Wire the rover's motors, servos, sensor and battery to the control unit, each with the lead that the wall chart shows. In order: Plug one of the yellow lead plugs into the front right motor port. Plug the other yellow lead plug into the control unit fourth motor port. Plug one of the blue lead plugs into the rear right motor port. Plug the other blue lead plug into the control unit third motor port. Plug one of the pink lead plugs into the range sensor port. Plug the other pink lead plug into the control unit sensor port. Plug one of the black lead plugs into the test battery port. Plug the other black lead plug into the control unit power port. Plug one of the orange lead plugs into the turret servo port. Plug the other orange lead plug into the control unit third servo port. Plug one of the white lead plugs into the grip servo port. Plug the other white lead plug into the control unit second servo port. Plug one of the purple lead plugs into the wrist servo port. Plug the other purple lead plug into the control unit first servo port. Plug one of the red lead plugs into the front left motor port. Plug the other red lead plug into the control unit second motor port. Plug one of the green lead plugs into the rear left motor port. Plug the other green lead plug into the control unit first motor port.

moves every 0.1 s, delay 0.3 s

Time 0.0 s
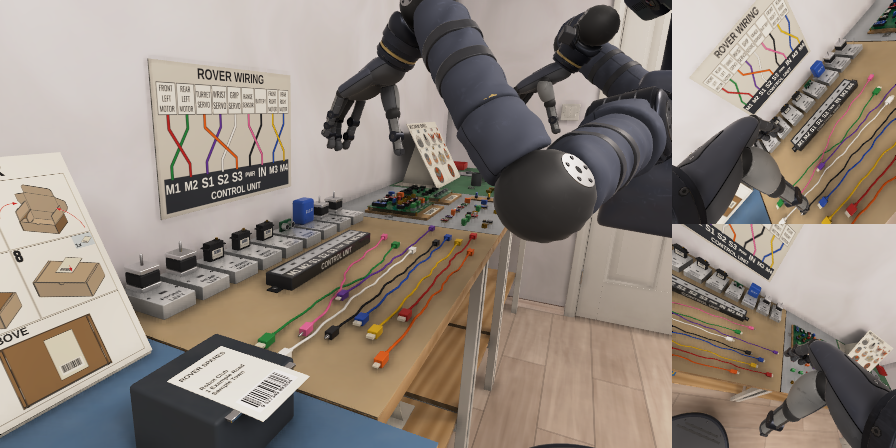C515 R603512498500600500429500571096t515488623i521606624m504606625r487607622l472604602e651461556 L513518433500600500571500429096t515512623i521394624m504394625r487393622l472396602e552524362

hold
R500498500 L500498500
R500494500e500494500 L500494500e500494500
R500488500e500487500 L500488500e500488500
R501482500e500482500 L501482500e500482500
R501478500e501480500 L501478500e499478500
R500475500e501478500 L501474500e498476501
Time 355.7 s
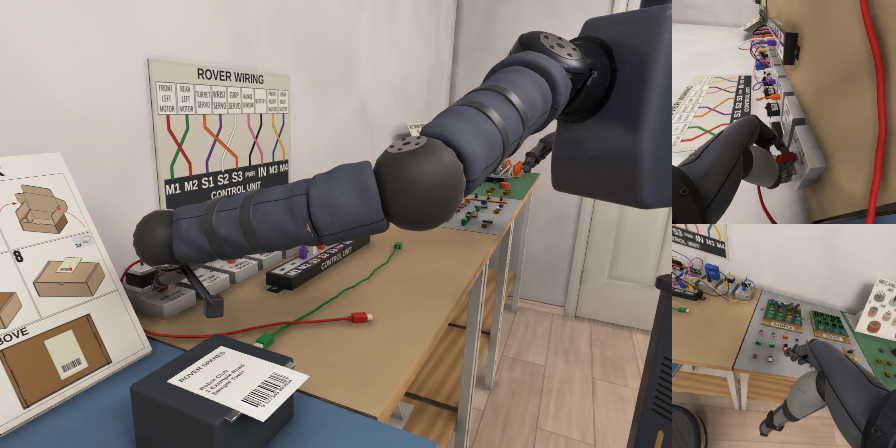C515 R647543560476594476428500569096t515488623i521606624m504606625r487607622l472604602e742493511 L429575423435564540456511411001t513464623i516440625m506455563r490457556l478458550e519522362

hold
L496511496503499497500e499511508
L496513496506499496500e500518512
L496513496500499498500e503515508
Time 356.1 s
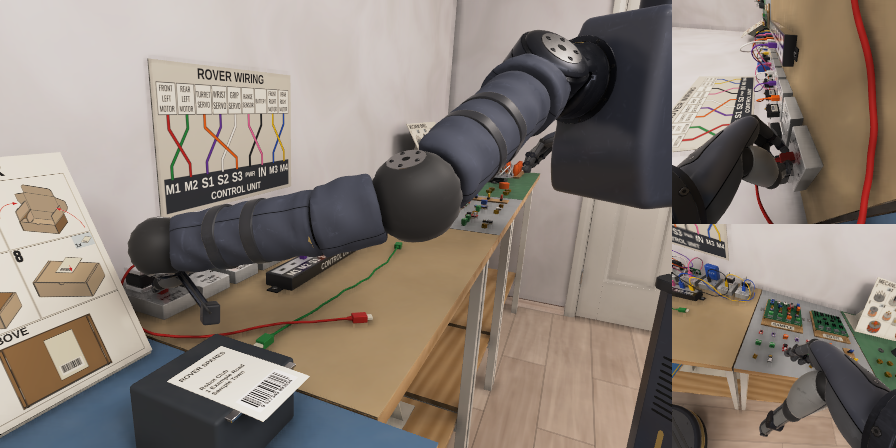C515 R647543560476594476428500569096t515488623i521606624m504606625r487607622l472604602e742493511 L429576423436564543454513412001t513463623i515439625m506455563r490457556l478458550e519525364

L497513497493499501500t507471486e505508501
L496513497495498501500
L496512496501499498500
hold
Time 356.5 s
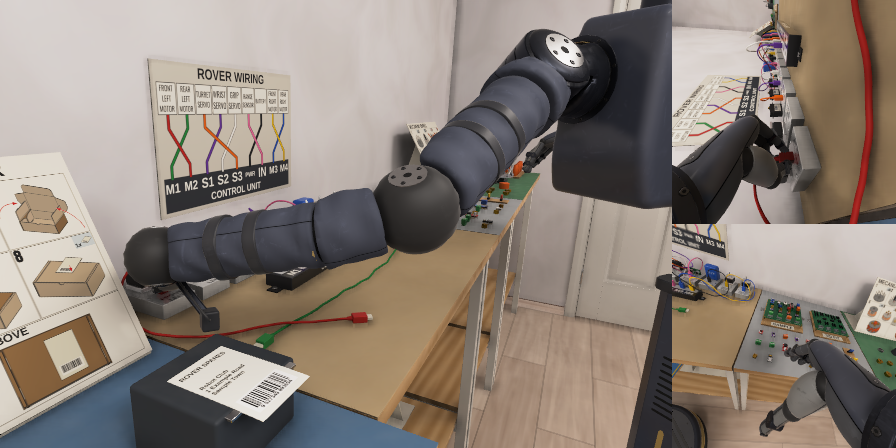C515 R647543560476594475428500569096t515488623i521606624m504606625r487607622l472604602e742493511 L429576423437564544455516412000t511461622i515438626m506455563r490457556l478458550e520530367

hold
hold
L497509499496499500500t507479491i506529488
L498507500493500502500t502492497i501510497
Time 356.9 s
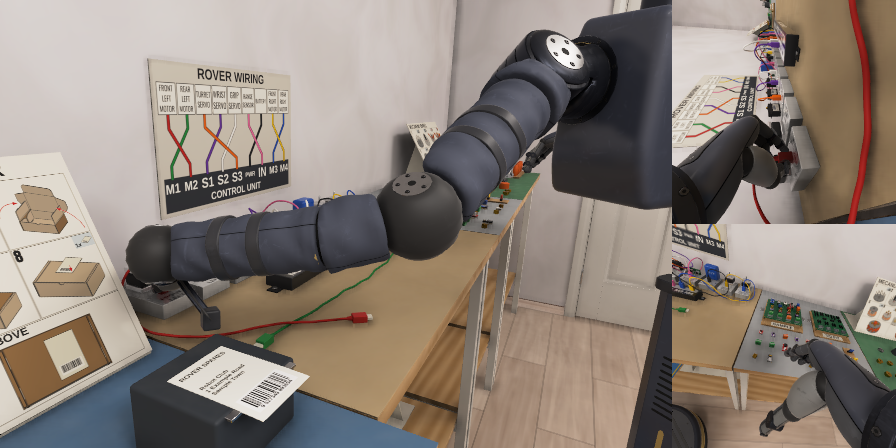C515 R647543560476594475428500569096t515488623i521606624m504606625r487607622l472604602e742493511 L429576423437564545455517412000t510460622i515437626m506455563r490457556l478458550e520531367

L499505501492501503500t500501500i500499500
L499504502492502503500t500502500i500498500
L500501503t501503500i500498500
L501499501t501503500i500497500
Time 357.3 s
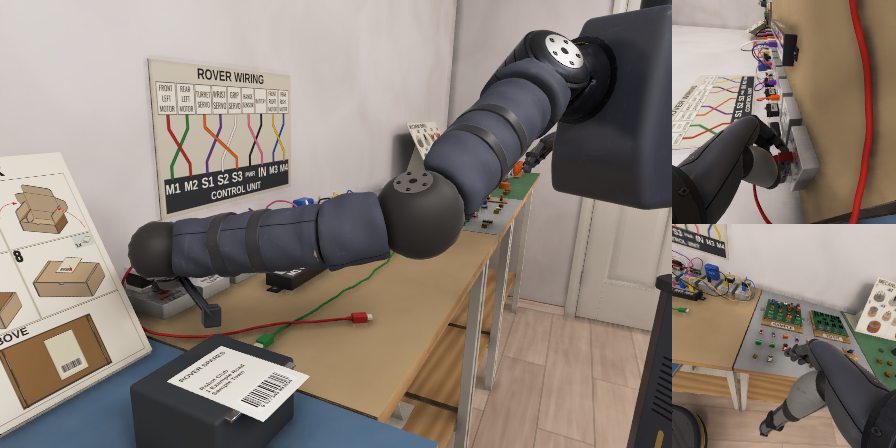C515 R646543560476594476428500569096t515488623i521606624m504606625r487607622l472604602e742493511 L429577423436565541455511412000t509461622i515436626m506455563r490457556l478458550e521530365

L506492497498500501500t503510502i500494500m500500502r500502504l501502503
L513483493497501501500t505510502m500501507r500501503l500501503
L522472488498501501500i500499500m500500507r500502506l501502506
L527466484498500501500t502503501i500502500m500500506r500501504l500501503
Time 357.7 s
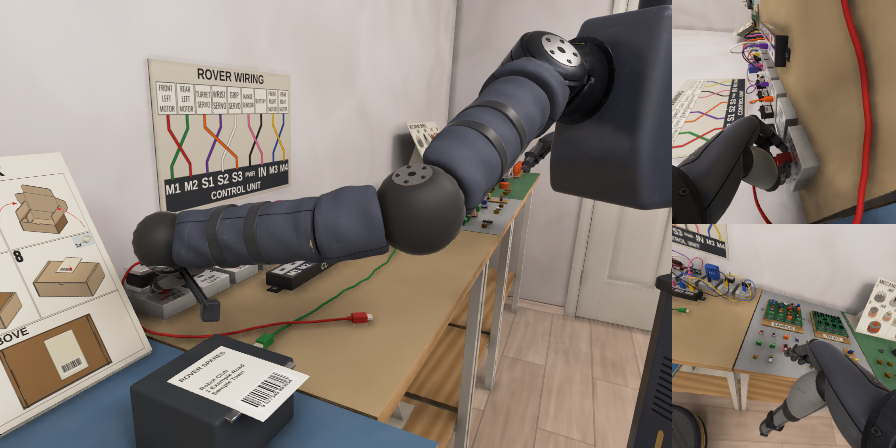C515 R646543560476594476428500569096t515488623i521606624m504606625r487607622l472604602e742493511 L430577423435565538453505412007t510466622i515433626m506455563r490457556l478458551e522528363

L528464483m500499503r500500504l501502503
L527465485499500501500t501500500m500500502r500500502l501501503
L521472488m500500502r500500502
L515480491r500500502
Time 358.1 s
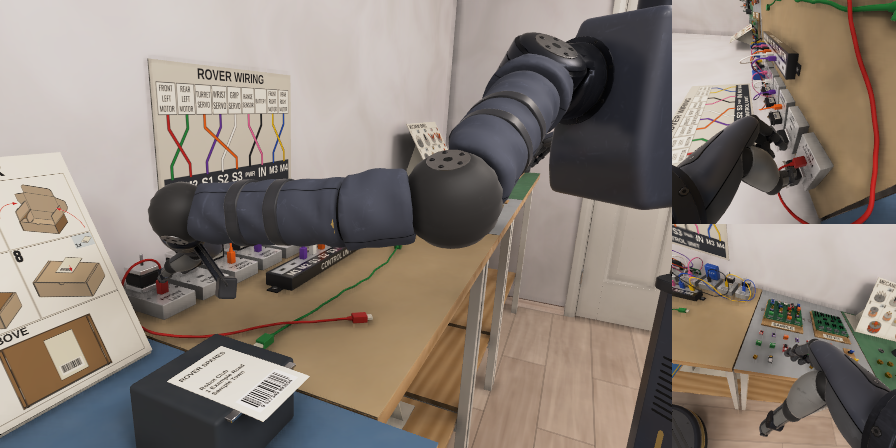C515 R646543560476594476428500569096t515488623i521606624m504606625r487607622l472604602e742493511 L438567419434566536453501412017t514475624i515430626m506456570r490459562l478460556e529523355

L508490496m500500502r500500502l500499501
L503497499500501500500r500501501
Lr500501501
hold
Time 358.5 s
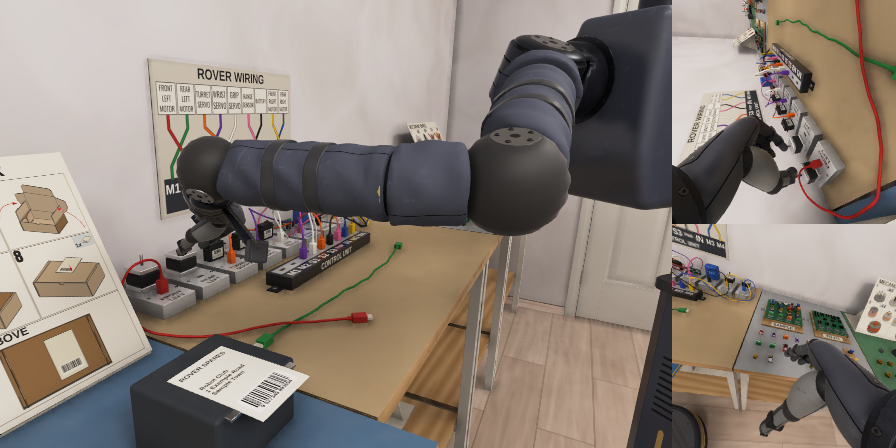C515 R646543560476594476428500569096t515488623i521606624m504606625r487607622l472604602e742493511 L447554413433565535453500412016t515475624i515431626m507456573r490459565l479461559e538518348

hold
hold
R500498500 L500498500e500495499
R500493500e500492500 L500493500e499490499
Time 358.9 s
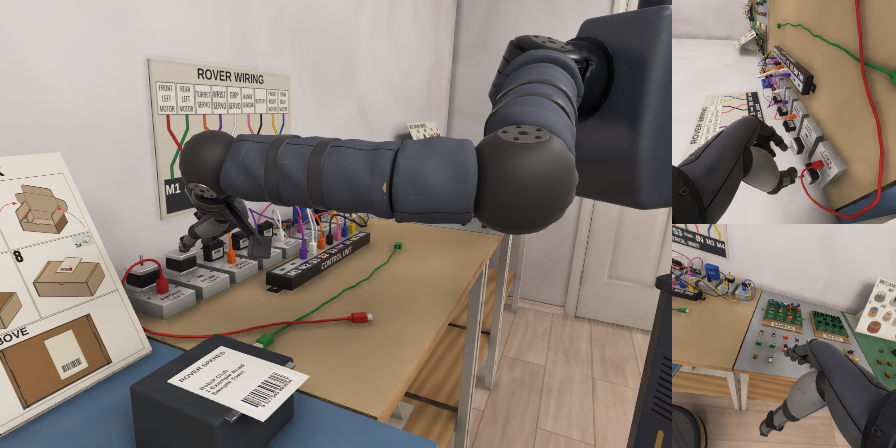C515 R646543560476594476428500569096t515488623i521606624m504606625r487607622l472604602e742493511 L448554413434565536452500412016t515475624i515431626m507456574r490460566l479461559e539518348

R500486500e500486500 L500486500e500485500
R500479500e500480500 L500479500e500480500
R501474500e500478500 L500474500e500477500
R500474500e500478500 L500475500e500477500
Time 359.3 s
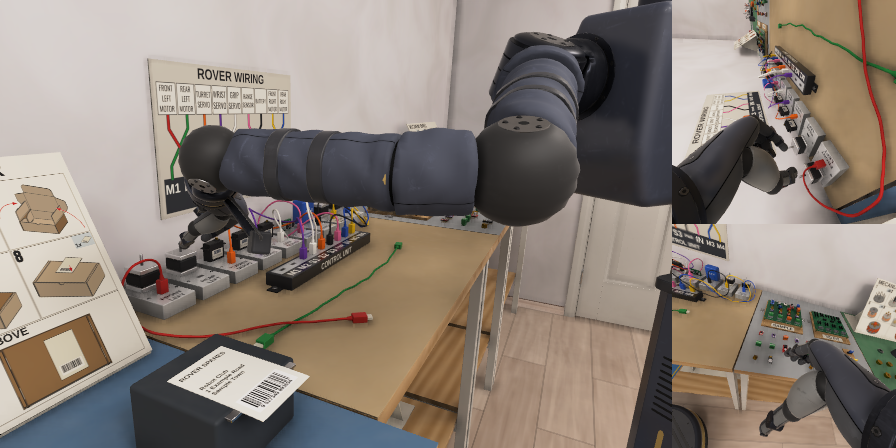C515 R646539560476594476428500569096t515488623i521606624m504606625r487607622l472604602e742490511 L448550413434565536452500412016t515475624i515431626m507456574r490460566l479461559e539514348

R500477500e500477500 L500477500e500477500
R500477500e500477500 L500478500e500477500
R500477500e500477500 L500477500e500477500
R500477500e500477500 L500477500e500477500
